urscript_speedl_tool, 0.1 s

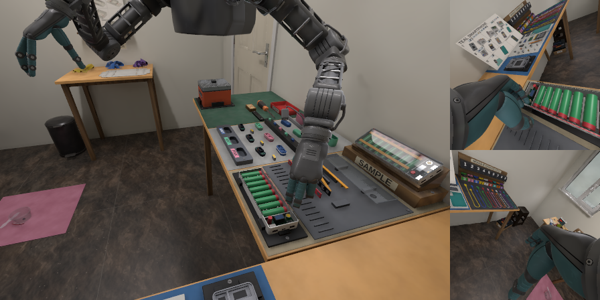R -456 119 611, 0 100 0, -69 0 -73, 96, tips 15 -12 123, 21 106 124, 4 106 125, -13 107 122. L 171 372 388, 2 100 3, 40 -3 91, 30, tips 15 -24 125, 24 -69 126, 6 -70 125, -10 -40 66. Base. Camera 431, 0 53 85, 100 0 0

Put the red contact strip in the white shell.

speedl(in_tool([0.000, 0.000, 0.000, 0.00, 0.00, 0.00]), a=5) # right
rq_move(0) # right
set_thumb([0.000, 0.000, 0.000]) # right
set_index([0.000, 0.000, 0.000]) # right
set_middle([0.000, 0.000, 0.000]) # right
set_ring([0.000, 0.000, 0.000]) # right
speedl(in_tool([0.006, 0.172, 0.003, 0.01, -0.01, 0.97]), a=5) # left
rq_move(213) # left
set_thumb([0.000, -0.027, 0.000]) # left
set_index([0.000, -0.030, 0.000]) # left
set_middle([0.000, -0.033, 0.000]) # left
set_ring([0.000, 0.000, 0.000]) # left
set_base([0.000, 0.000, 0.00])
